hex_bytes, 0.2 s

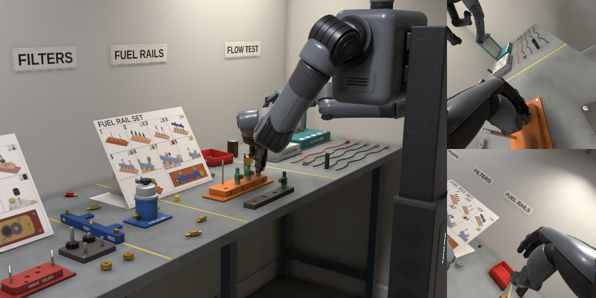R 183 308 2036, -57 78 27, -71 -63 33, 40, tips 17 18 123, 26 75 125, 6 75 125, -13 40 67. L 129 482 1902, -2 100 6, -34 5 -94, 8, tips 16 -34 123, 24 -57 124, 6 -61 125, -13 -42 56. Base. Camera 544, 0 21 98, 100 0 0

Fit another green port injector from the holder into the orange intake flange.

80080080080080080095980080080080080080080080080080080080080A805886800800800FFF800800800800800800800800800800800800800800800
